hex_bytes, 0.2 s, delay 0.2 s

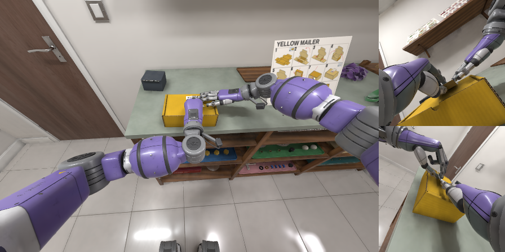R 130 416 444, -29 95 9, -91 -31 27, 29, tips 55 104 75, 27 143 97, 4 153 102, -18 145 97. L 28 357 407, 1 57 82, 3 82 -57, 0, tips 15 -41 124, 24 -53 125, 6 -54 124, -10 -42 59. Base. Head 0 50. Camera 1316, 0 77 64, 100 0 0

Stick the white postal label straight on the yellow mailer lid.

7FC7E584A800800800B15800800800800800800800800800800800800800800800800800800FFF800800800800800800800800800800800800800800800800800
